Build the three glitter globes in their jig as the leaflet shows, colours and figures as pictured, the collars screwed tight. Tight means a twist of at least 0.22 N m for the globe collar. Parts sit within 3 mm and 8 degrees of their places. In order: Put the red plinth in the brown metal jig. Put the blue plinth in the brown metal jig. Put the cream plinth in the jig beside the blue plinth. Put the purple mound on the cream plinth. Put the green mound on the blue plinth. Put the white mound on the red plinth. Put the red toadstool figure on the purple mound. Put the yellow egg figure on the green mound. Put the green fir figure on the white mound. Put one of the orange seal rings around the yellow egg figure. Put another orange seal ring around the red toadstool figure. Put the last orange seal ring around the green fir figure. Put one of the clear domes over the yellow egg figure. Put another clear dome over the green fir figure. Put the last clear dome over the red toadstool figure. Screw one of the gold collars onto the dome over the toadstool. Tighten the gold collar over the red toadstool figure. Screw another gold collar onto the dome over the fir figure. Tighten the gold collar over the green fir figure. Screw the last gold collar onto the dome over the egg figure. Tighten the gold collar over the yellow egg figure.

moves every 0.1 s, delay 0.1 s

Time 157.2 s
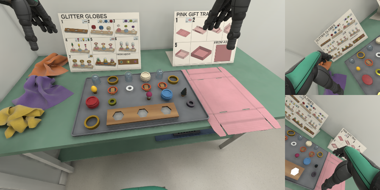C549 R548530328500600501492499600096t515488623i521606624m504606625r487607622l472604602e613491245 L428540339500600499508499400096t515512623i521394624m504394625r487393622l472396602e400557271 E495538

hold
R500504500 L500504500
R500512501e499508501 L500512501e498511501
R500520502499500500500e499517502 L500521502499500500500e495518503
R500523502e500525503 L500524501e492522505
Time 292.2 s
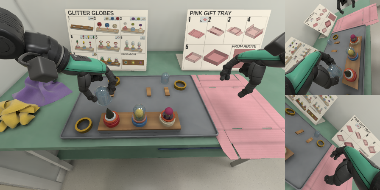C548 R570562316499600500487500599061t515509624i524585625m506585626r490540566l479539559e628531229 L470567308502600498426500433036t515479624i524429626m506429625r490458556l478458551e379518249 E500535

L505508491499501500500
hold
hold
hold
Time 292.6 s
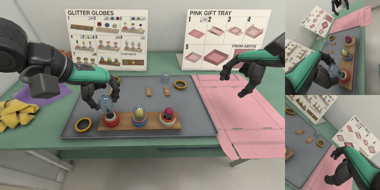C548 R570562316499600500487500599061t515509624i524585625m506585626r490540566l479539559e628531229 L473570304502600497425500434036t515479624i524429626m506429625r490458556l478458551e379519248 E500535

L499509500499500500500
L499519501
L499525501499500499500
L500524500
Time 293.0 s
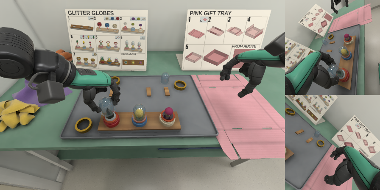C548 R570562316499600500487500599061t515509624i524585625m506585626r490540566l479539559e628531229 L472575305502600496425499434036t515479624i524429626m506429625r490458556l478458551e379520249 E500535

L500519499e500502501
L500512499
L500508500
L500508500
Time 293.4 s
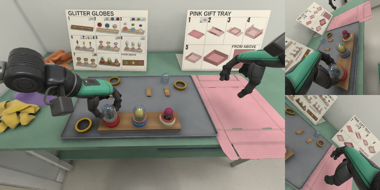C548 R570563317499600500487500599061t515509624i524585625m506585626r490540566l479539559e628532229 L472582305503600496425500434036t515479624i524429626m506429625r490458556l478458551e379521250 E500535

hold
L500501500t500486497m500506499r499499500
hold
hold
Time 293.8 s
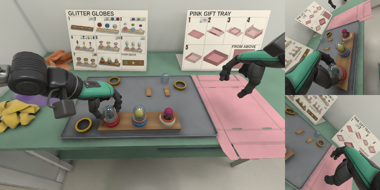C548 R570563317499600500487500599061t515509624i524585625m506585626r490540566l479539559e628531229 L472583305503600496425500434036t515479624i524429626m506429625r490458556l478458551e379522250 E500535

Lt500493499i499504499m500503499
Lt501500500i500500501m500500499r501500500
Lt500501500i500499500m500499500
Lt500501500i500498500m500498500
Lt500502500i500498499m500498500
Lt500503500i500497500m500497500
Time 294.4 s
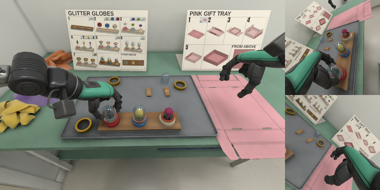C548 R570563317499600500487500599061t515509624i524585625m506585626r490540566l479539559e628531229 L472583305503600496425500434039t515481624i524427626m506427625r490457556l478458551e379522250 E500535

Lt500508500i500491500m500492500r500502503l500501503
L500500500t500506500i500492500r499501504
Lr499501503l501502506
Lr500501506l500501503
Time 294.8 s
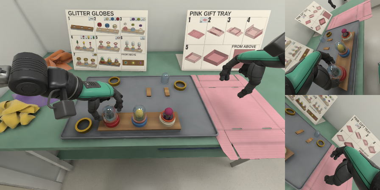C548 R570563317499600500487500599061t515509624i524585625m506585626r490540566l479539559e628531229 L472584305503600496425500434053t514487624i524419626m506420625r490459559l478459553e379522250 E500535

R496501504 L500494500500499501500r500501505
R490503511 L499484500500497501500r500501505l500500502
R482506522 L494472501500492500500i500501500r500500502
R474509532500499500500e488470538 L484462503501485500500r500500501
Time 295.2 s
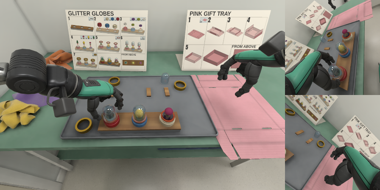C548 R568563319499600500487500599061t515509624i524585625m506585626r490540566l479539559e628530231 L472581305502600496426499433056t515489624i524418626m506419625r490460565l478460556e379521250 E500535

R466511540501498500500 L470461506501478501500l500500502
R463511544501498500500 L456466509501474502500
R461513545 L445474511501473502500
R460513546501499500500 L440482512500472502500
